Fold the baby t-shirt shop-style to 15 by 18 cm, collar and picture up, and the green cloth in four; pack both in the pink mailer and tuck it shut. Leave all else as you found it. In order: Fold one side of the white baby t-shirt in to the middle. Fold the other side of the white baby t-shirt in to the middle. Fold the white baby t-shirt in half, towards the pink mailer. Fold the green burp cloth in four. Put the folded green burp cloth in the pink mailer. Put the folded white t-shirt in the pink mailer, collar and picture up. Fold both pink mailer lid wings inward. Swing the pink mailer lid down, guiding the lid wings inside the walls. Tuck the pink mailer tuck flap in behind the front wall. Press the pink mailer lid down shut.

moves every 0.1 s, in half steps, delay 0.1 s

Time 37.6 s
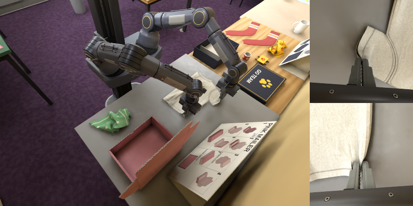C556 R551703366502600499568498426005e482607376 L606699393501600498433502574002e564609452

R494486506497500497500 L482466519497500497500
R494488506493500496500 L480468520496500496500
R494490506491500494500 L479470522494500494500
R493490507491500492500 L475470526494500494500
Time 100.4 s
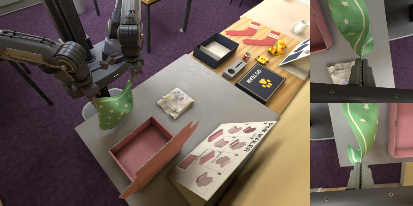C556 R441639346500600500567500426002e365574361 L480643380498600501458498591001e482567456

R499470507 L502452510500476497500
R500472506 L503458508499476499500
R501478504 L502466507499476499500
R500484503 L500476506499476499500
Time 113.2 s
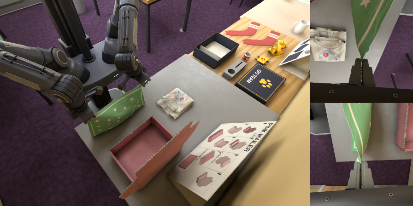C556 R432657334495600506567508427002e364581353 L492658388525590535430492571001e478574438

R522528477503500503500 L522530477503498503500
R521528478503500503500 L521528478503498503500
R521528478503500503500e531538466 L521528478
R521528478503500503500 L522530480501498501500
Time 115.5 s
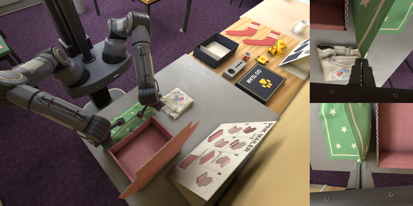C556 R448680317487598516566521428002e385603336 L507681371517589543428481566001e486597416

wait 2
R497498506497500497500 L497498506496502499500
R493496507491500494500 L494496509493504496500
R487494510490500493500 L489492511491504492500
R483496512491500492500 L487492513491504492500
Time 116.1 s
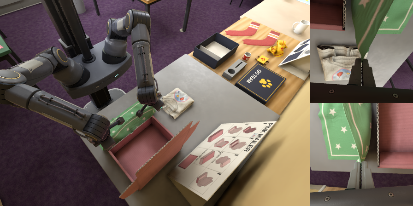C556 R448680317488598513566517427002e383602336 L507681371519589541428484568001e485595418

R480496514491500492500 L485492516491506492500
R479496516491500492500 L482492519493506493500
R479494519491500492500 L480492520493504493500
R478498517491500492500 L483494520491504494500
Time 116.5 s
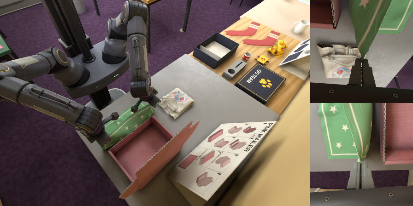C556 R444679320494600507567509426002e376597339 L503680374526590535430492571001e483588422

R479500519490500490500e463482515 L483500520490506493500e479472519
R480502517490498490500 L483504520490506490500e478474517
R479508519489498489500 L480508520490506490500
R479512519487500490500 L479510522489506492500
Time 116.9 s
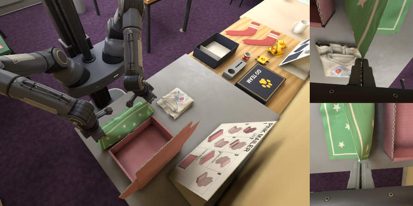C556 R440680323501600500568499426002e369592343 L500680377532591528433501574001e479582426

R478514520487500490500 L481516523489506492500
R478518520489500489500 L481518523490506490500
R476520519489500489500 L480520520490508490500
R478522517489500489500 L480522520489508489500
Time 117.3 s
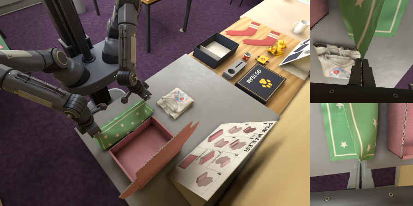C556 R435683326508599492567488427002e363588347 L496683381539590520436510576001e476579429

R480520517487500490500 L483522520487506490500
R483520517487500490500 L483522520489506492500
R483522517490500490500 L485522519491506492500
R483524517491500492500 L483524517491506492500
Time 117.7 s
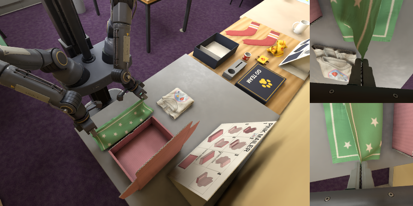C556 R431688329516597483566477428002e360584351 L492688385546588511441521578001e471576430

R483528517491500492500 L483528517491506492500
R486528517490500493500 L486530517493504493500
R486530517490500493500e501506493 L486532517493504493500
R485530516491500492500 L488530519491506494500
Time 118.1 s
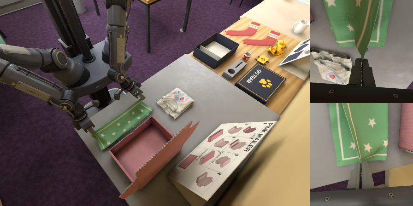C556 R428694332521595477564469430002e359583352 L489693388551586504446528579001e465577427

R486528514491500492500 L487528516491506494500
R490524513491500492500 L490524513491504492500
R493518510490500493500 L493518510491504492500
R494510506490500493500 L494510509491506494500
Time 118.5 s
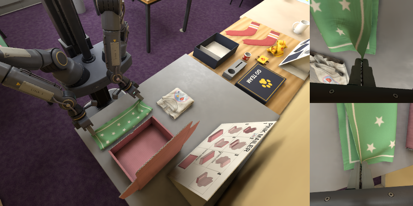C556 R425700335527592472562461432002e359586349 L486700391555583497450535579001e458579423

R499502504493500493500 L497504506
hold
R501498501
hold
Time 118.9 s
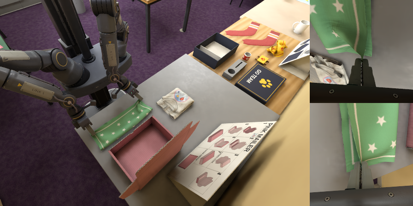C556 R424701336530590468561456434002e356589348 L486701392557582493453540579001e454579422

hold
hold
R497500503 L499500504
R496502504 L497500506499500499500
R496504507 L494502509
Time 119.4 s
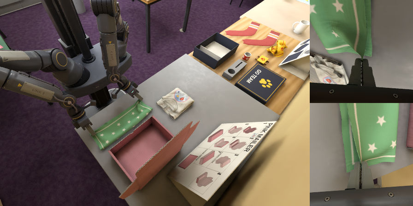C556 R424702336530590468560456434002e356589347 L486701392557582493453540579001e454579422

R496504507 L493502510
R496504507 L494502509
R496502504 L496502507
R499500504
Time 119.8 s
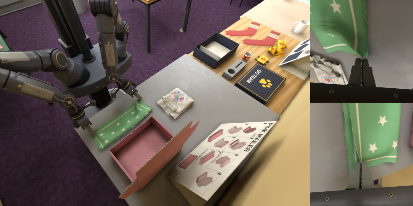C556 R423703337530590468560456434002e355590347 L484702393558581493453540579001e452579422

hold
R500498503
hold
R499498501500500500510 L500498503500500500511
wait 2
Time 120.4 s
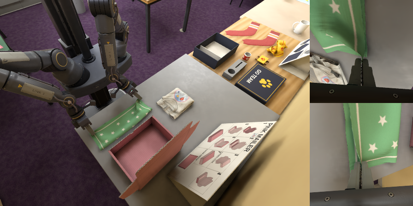C556 R423703337530590468561456434002e355591347 L484702393557582493453540579001e452580422

hold
R500498503500500500505 L500498503500500500505
R499498504 L499498504
R497496506499500501505 L497498506500500500505
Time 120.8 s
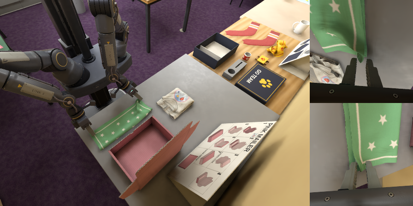C556 R423703337530590468561456434017e355590347 L484702393558582493453540579017e452579422

R497494506 L497496506
R497494506500500500500 L499494507
R497496506 L497496509
R496496507 L497496509
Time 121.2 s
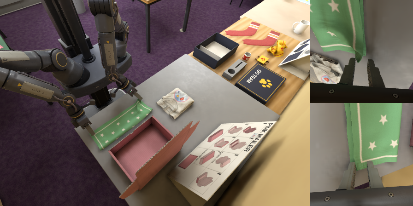C556 R422702337530590468561456434022e355590347 L484701394558581493453540579022e452579422

R497496506 L497496506
R497494506500500500503 L497496506500500500503
R496492507501500501500 L497494509499498504500
R493490510503500503500 L499490513499498507500
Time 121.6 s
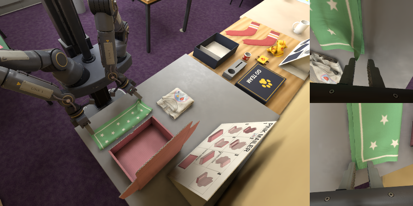C556 R422702338530590468561456434022e355589348 L483701395558581493453540579022e452578423

R487484513504500504500 L499486518499498510500
R486480514506500506500 L497480523499498510500
R486474514506500506500 L497476520499498510500
R492472511506500506500 L497474514500496511500
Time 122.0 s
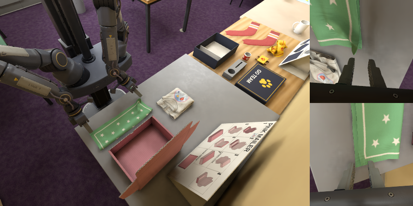C556 R419699340527592471562460432025e355583353 L483698398553585493450537578025e456574428

R497470503507504507500 L502472507502496516500
R504466496510506510503 L504466499500496520503
R510460493513508510500 L511460491500496523500
R514452491514508511500 L513454487502498524500
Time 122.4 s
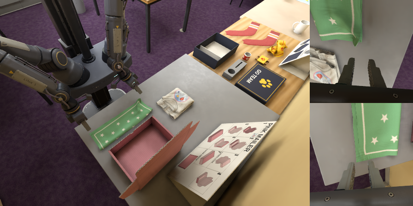C556 R418693340522594475562467429025e357576361 L483692399543590495444532577025e464570437

R518450490514508511500 L514452483502498524500
R521448487516508510500 L515448481502498524500
R521448484516508510500 L517448480503496523500
R520448483514508511500 L518450481505496524500
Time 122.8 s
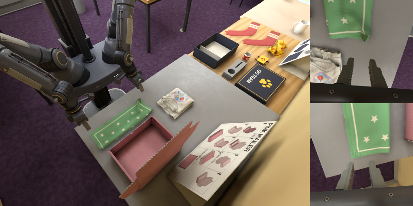C556 R422683338514598484560479423028e357575363 L486682396527596496438521576028e476567449

R520456486514508511500 L515458481502498524500
R517462488514508511503 L514464486502498524500
R511472491514508511500 L510472490502498524500
R507480496513508510500 L507480493503498523500
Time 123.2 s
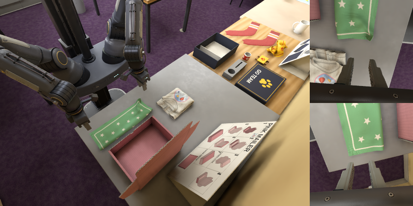C556 R426674334505600494557492418028e359576360 L489674392511599499434508575028e483568455

R504490499509504506500 L503490497500498514500
hold
L500498503500500500500
hold
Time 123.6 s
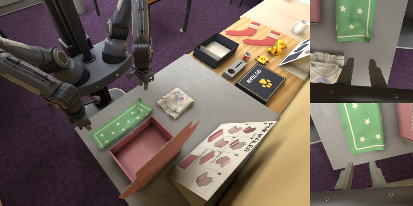C556 R427671333501600500554500416031e361578358 L490671390500600499433500574028e486569457

hold
hold
R499500501500514500500 L503498503500494500500
R499502501503530500500 L509498506500488500500
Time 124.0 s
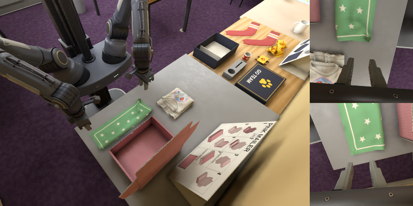C556 R427671333501600500554500416031e361578358 L490671391500600500433500574028e487569456

R500506500503536500500 L517496511500484500500
R501508499503536500500 L524494515500484500500
R501512499501534499500 L533490518500484500500
R501516499501536499500 L540488522500484500503
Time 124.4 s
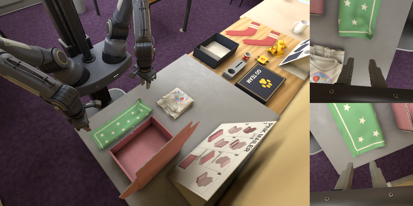C556 R427672333501600501537501407031e362578357 L492671392500600500427500568028e487569458

R501518499503534500500 L548488525500486500500
R501520499503536500500 L554486528500486500500
R500522497503536500500 L557486528500486500500
R500524497501534499500 L560484530499484499500
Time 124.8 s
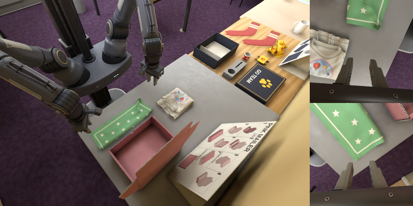C556 R428676332502600503509503400031e364579356 L503668397500600500419500559031e488569462

R501524496501534499500 L563484533500484500500
R503526497501534499500e508514483 L566482533500486500500
R503526497503536500500e507514482 L567482532500486500500
R501528496503536500500 L568482533500484500500
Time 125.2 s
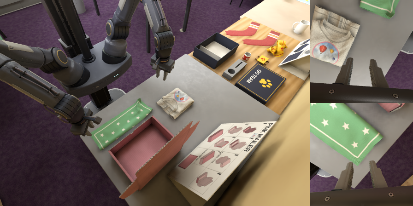C556 R428682331503600504485504401031e365580354 L515665403500600500413500550031e490569467

R500528497503534500500 L567482534500484500500
R500526497501534499500 L567482534501486499500
R500526497501536499500 L564484532500486497500
R501526499501534499500 L564484532499484499500
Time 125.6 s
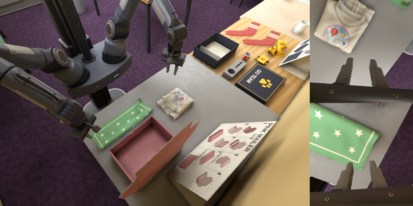C556 R428688330504600505461506408031e367583351 L529661409500600500409500540031e492569469

R501528499503528500500 L558484529500484500500
R500530500501522501500 L554486528500486500500
R499532499500518500500 L547488523500486500500
R499534499500518500500 L544488523500484500500
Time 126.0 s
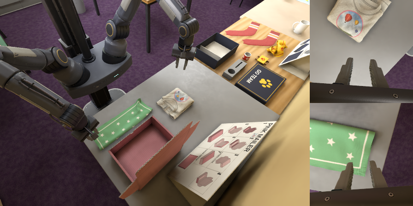C556 R429694329506600505442508419031e370585348 L542658415500600500405500530031e494570470

R500534500503518500500 L534490519500486500500
R501534499503518500500 L529492517500484500500
R500528500501518499500 L520494511500484500500
R499522499500518500500 L513494507501486499500
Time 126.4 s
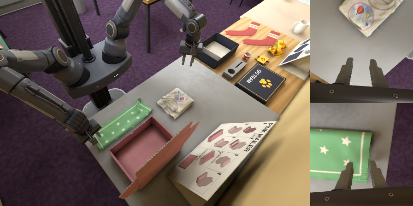C556 R429701329506600506432509427031e373588345 L550657419500600500402500520031e496572470

R499518501 L504496504501492499500
R499512501
R499508501 L499500501
R499506501
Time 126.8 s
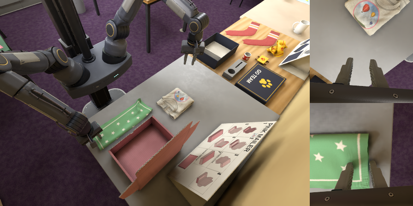C556 R429705329506600506427509433031e375590344 L551656420500600501401500513031e496572470

R499504501
hold
hold
R499504501501500499500
hold
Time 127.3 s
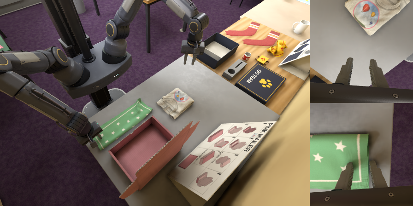C556 R429706329506600505427508433031e375590344 L551656420500600500401500513031e497572470

hold
R499504501501500499497
R500504503503500497490
R500504503504500496490
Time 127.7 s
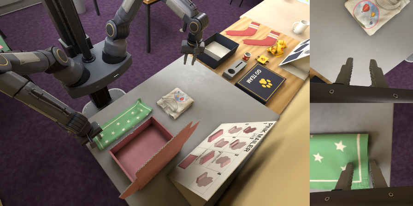C556 R429706329507600506427509433031e374590344 L551656420500600500401500513031e497572470

R501504504504500496500
R503504506504500496500
R504504507504500496494
R504504507504498496500
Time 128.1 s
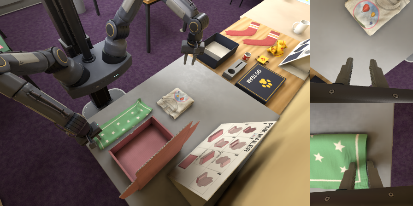C556 R429706329510599508427512433021e373591343 L551656420500600501401500513031e497572470

R506504508506498494490
R506504508
R506504508504500496497
R507504510504500496500
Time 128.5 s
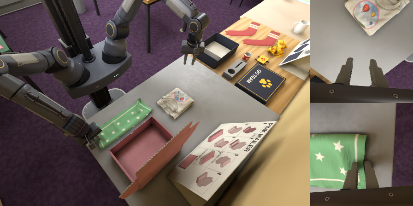C556 R430706329512599510427515433012e372591343 L551656420500600501401500513031e497572470

R507504510503500497497
R507504510
R503504508
R500502506
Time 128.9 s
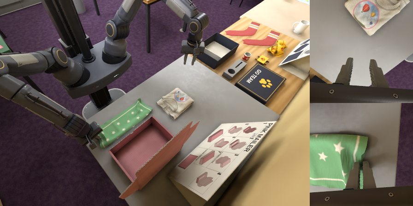C556 R431706330513598511428517433006e372592342 L551656420500600500401500513031e497572470

hold
R500504503500500500490
hold
hold
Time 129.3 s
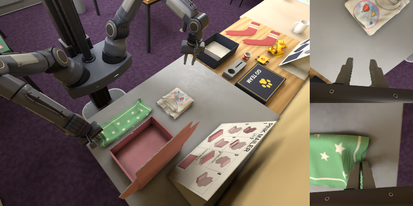C556 R431705331513598512428518433004e371592342 L551656420500600500401500513031e497572470

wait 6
R497500503
R497494503
R497486503e492498503
R497478503
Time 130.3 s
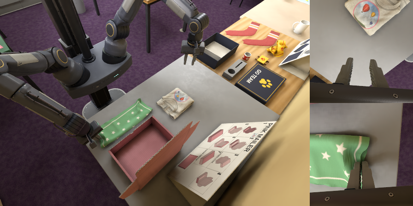C556 R431705331514598512427518434003e371591343 L551656420500600501401500513031e497572470

R496472501
R499470501
R499474501
R500482500
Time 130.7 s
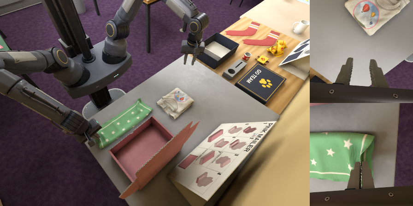C556 R431699331513598512427517433002e369589345 L551656420500600500401500513031e496572470

R500490500
hold
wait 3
R497500500
hold
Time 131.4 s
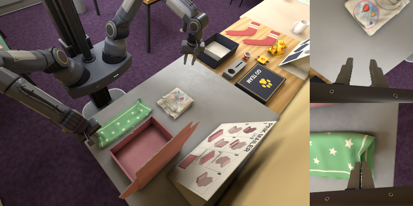C556 R431697331513598512428517433002e369588346 L551656420500600501401500513031e496572470

hold
hold
R497504500
R494508500
R493514499
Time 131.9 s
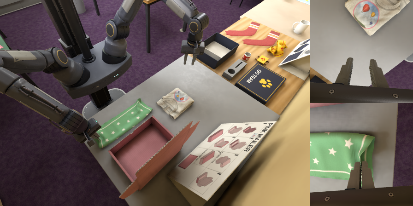C556 R431698331513598512428517433002e369588346 L551656420500600500401500513031e496572470

R491518497
R493516496
R494512497500500500510
R496504499499500501509
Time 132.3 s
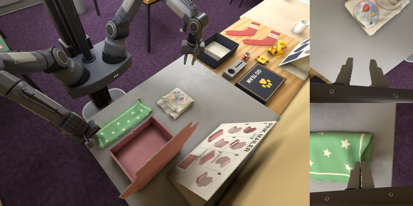C556 R430701330513598512427518433002e369590344 L551656420500600501401500513031e496572470

R496500499497500503520
R496496499497500503500
R496496499497500503520
R496494499496500504500
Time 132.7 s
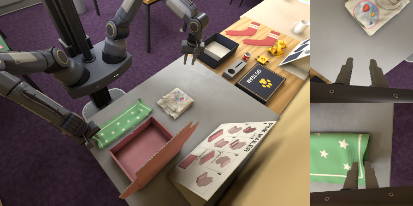C556 R429702329512599511427516433013e369590344 L551656420500600500401500513031e496572470

R499494501494500506504
R500492503494500506500
R500492503494500506504
R500492503494500506500
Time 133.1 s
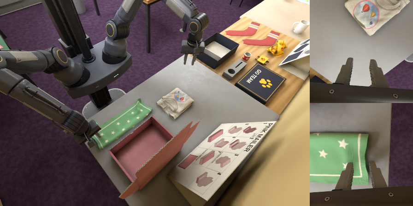C556 R429701329508599507427511433030e371588345 L551656420500600501401500513031e496572470

R501494501494500506500
R503498503494500506500
R506502506496500504500
R506506508496500504500
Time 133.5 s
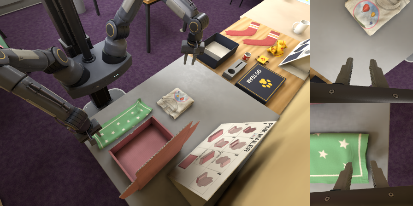C556 R429700329505600504426506433034e374587347 L551656420500600501401500513031e496572470

R506506508
R506506506497500503500
R504504504497500503500
R503502503497500503500
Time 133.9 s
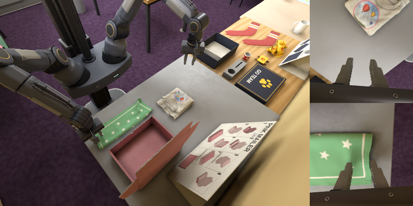C556 R430701330502600502426502432034e377587347 L551656420500600501401500513031e496572470

hold
hold
hold
R501502504
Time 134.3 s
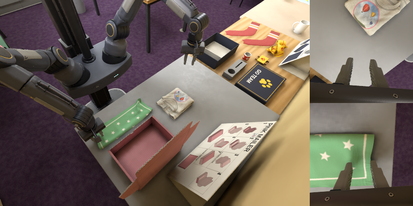C556 R431702331500600500426500432034e379587347 L551656420500600500401500513031e496572470

R504508507
R506512508
R504512507
R503510506
